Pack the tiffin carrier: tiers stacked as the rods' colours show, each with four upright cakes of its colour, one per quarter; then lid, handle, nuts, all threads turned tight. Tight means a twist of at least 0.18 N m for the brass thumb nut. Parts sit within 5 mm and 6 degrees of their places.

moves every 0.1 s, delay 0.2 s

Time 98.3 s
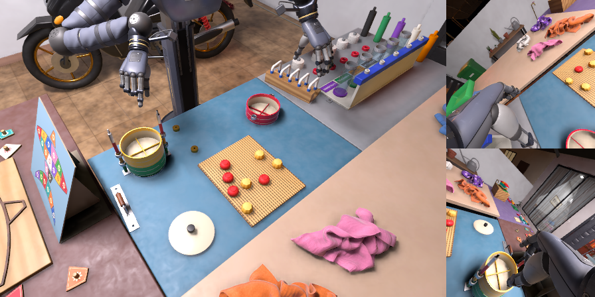C549 R439640424497595468495468405055t515500626i517597627m506542592r490542595l478546595e365624479 L573631457500600500445500583096t515512623i521394624m504394625r487393622l472396602e586612549

Rm500501496l500501494
Rr500501496
Rl500500499
Rr500500498l500500499
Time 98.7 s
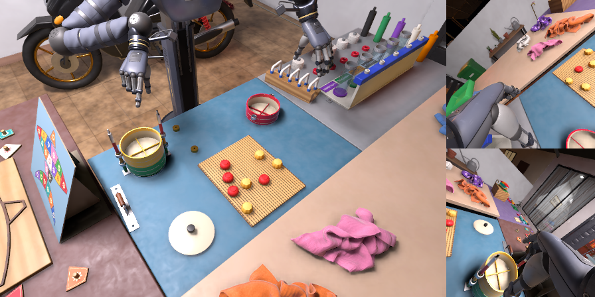C549 R439640424497595468495468405072t515488623i515606623m506543576r490539570l479539561e365624479 L573631457500600500445500583096t515512623i521394624m504394625r487393622l472396602e586612549

Rr500500499
R505501500501499501500t501508502i500485502
R515504498501496502500t501512502i500482502
R527507496502493503500t500512501i500485501
R539510495503491504500t500511500i500488500
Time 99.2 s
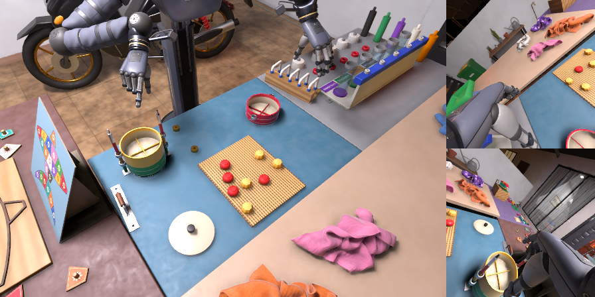C549 R440640424497595469496468405069t515489623i515602624m506544575r490540566l479539560e366624479 L573631457500600500445500583096t515512623i521394624m504394625r487393622l472396602e586612549

R547512494503489506500t500510500i500495500
R552514493503488507500t500511500i500496500
R554516493503487507500t500503500i500496500
R554517494503487507500t500515499i501481498m500500497r500501498l500500498
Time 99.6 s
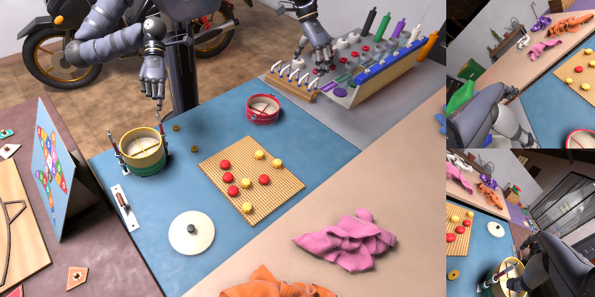C549 R455644423494596472510472404044t515505625i515583626m506544575r490540566l479539560e380633471 L573631457500600500445500583096t515512623i521394624m504394625r487393622l472396602e586612549

R554517494503487507500t500502500i500498500m500500499r500501500l501500500
R553518494502487507500t500499500i500502500l500500501
R553519494501487507500t499497500i499509501m500500502r500500501l500500501
R552521494501487506500m500500501e540501492
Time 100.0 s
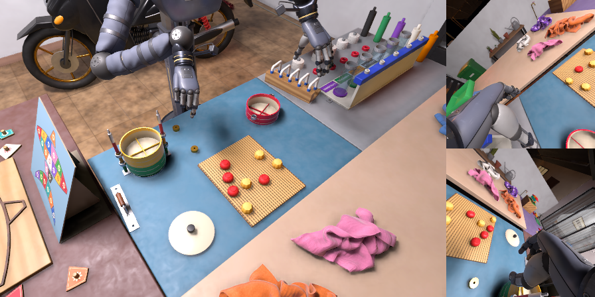C549 R478651420488596475531479407026t515517625i516572625m506544573r490540565l479539558e401639465 L573631457500600500445500583096t515512623i521394624m504394625r487393622l472396602e586612549

R552522494501487506500t500501500i500502500e539499494
R551523494500487507500e540499497
R550525495500488507500e541498499
R549527495500488506500
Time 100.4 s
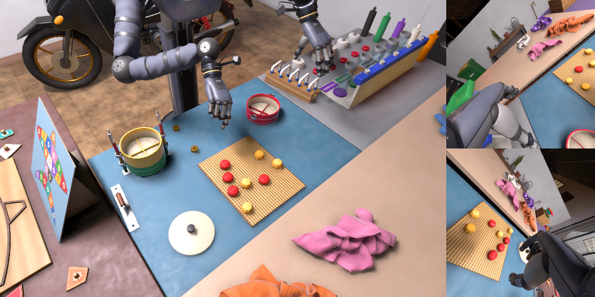C549 R501660418483595473550485415034t515513625i515580626m506543574r490541566l479539560e420640461 L573631457500600500445500583096t515512623i521394624m504394625r487393622l472396602e586612549

R548530495499488506500
R545533495499489506500
R538536496499491504500
R529537496499493503500
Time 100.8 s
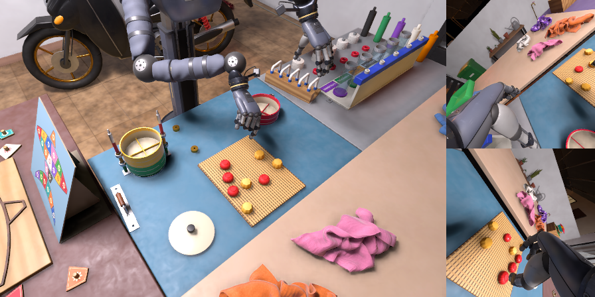C549 R522671415477592469566491426034t515513625i515580626m506543574r490541566l479539560e438639462 L574631457500600500445500583096t515512623i521394624m504394625r487393622l472396602e586612549

R517534498500496502500
R507526499500498500500
R500518500
R498509500
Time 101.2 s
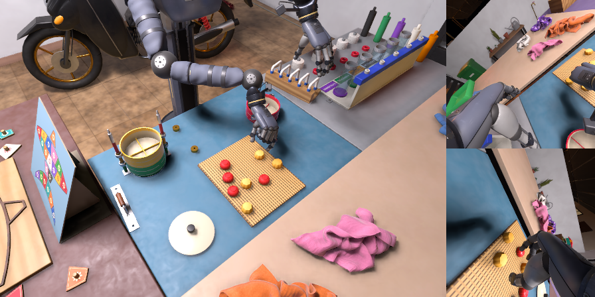C549 R536685414474590465574495433034t515513625i515580626m506543574r490541566l479539560e452638466 L574631457500600500445500583096t515512623i521394624m504394625r487393622l472396602e586612549

R499503500
hold
R500501500
hold
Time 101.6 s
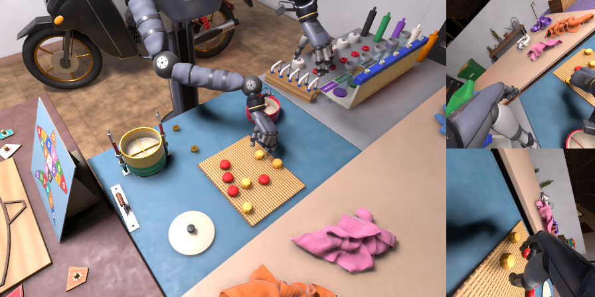C549 R536690414475590465575495434034t515513625i515580626m506543574r490541566l479539560e452639468 L573631457500600500445500583096t515512623i521394624m504394625r487393622l472396602e586612549

hold
hold
R499504500t500505500i500495500
R499509500
R500513500t500505500i500495500
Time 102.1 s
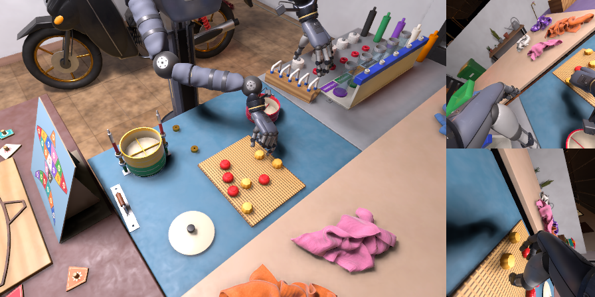C549 R536690414475590465575495434033t515514625i515580626m506543574r490541566l479539560e452639468 L573631457500600500445500583096t515512623i521394624m504394625r487393622l472396602e586612549

R500513500t500505500i500495500
R500510500t500505500i500495500
R500507500t500504500i500495500
Rt500505500i500494500
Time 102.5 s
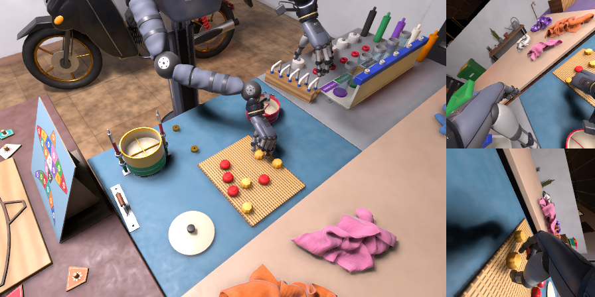C549 R536696414475590465574495433023t515520625i515573626m506543574r490541566l479539560e453640469 L574631457500600500445500583096t515512623i521394624m504394625r487393622l472396602e586612549

Rt500502499i500498499
Rt500506499i500494499m500500498r500500498l500500499
Rm500500497r500500497l501500497
Rm500500497
Rt501506499i501494499m500500497r500500497l501500497
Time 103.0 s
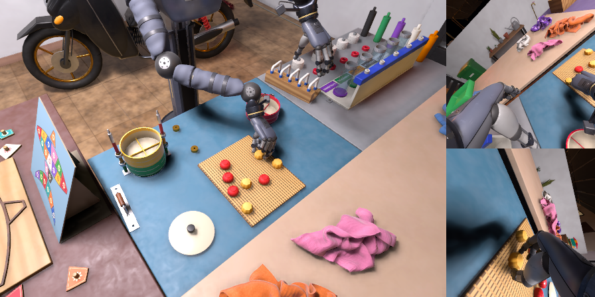C549 R536697414475590465575495434020t515522625i515571625m506543574r490541566l479539559e453641470 L573631457500600500445500583096t515512623i521394624m504394625r487393622l472396602e586612549

R500498500m500500497r500500497
R500490500m500500497l500501498
R498479499500501500500m500500497r499501498
R492469496500502500500e489492488
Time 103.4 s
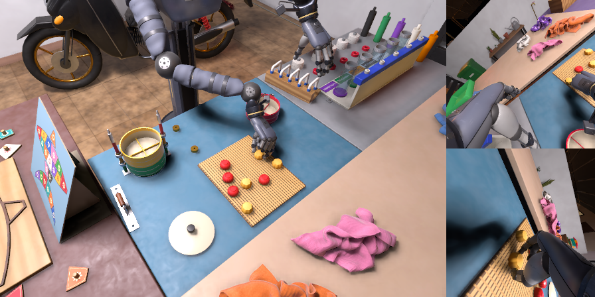C549 R536697414475590465575495434019t515523625i515571626m506544570r491540562l479539556e453641470 L573631457500600500445500583096t515512623i521394624m504394625r487393622l472396602e586612549

R483464493500504500500
R474463490500507500500t500506499r500501499l500501499
R467464488500509500500
R462465486500511500500
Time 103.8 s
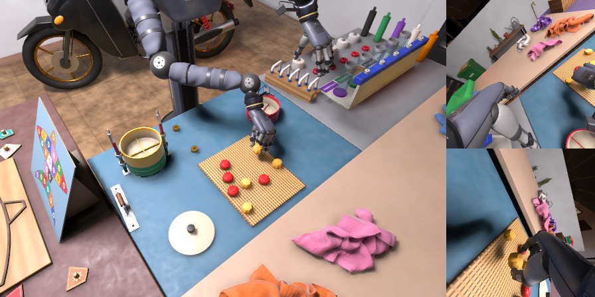C549 R532685412474590466572494431019t515523625i515571626m506544567r490541560l479540555e448638465 L574631457500600500445500583096t515512623i521394624m504394625r487393622l472396602e586612549

R460468487501511500500
R458470488501511501500
R457472489500512501500e475492490
R455474490500513500500e474492491
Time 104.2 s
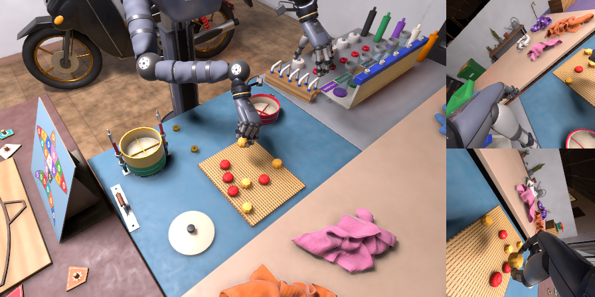C549 R517670407470591470561494421019t515523625i515571626m506544567r490542559l478541554e438636460 L573631457500600500445500583096t515512623i521394624m504394625r487393622l472396602e586612549

R454476491500513500500e474492493
R453478493500513501500
R452479494500513501500
R451481496501513501500
